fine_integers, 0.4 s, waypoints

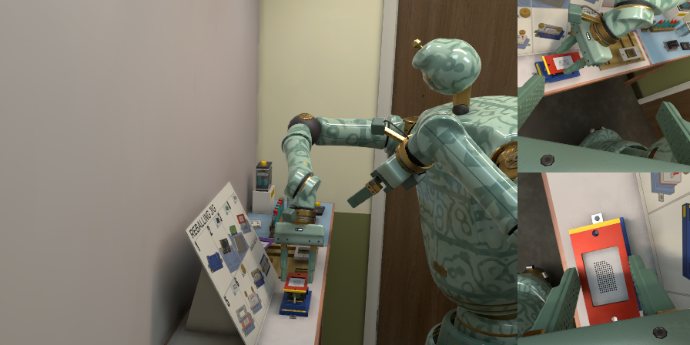R 542 34 778, 14 36 -92, 93 -38 0, 49. L 438 181 1025, 24 -76 -60, -79 -52 34, 110. Camera 911 1238 1307, -22 -95 -22, -98 22 2
54232,3401,77804,-23856,-16039,-4813,4878,43846,18107,102488,21371,-9380,7686,11000

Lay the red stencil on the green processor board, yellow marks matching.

54296,3516,77688,-23865,-16014,-4875,4486,43826,18079,102536,21364,-9386,7695,11000
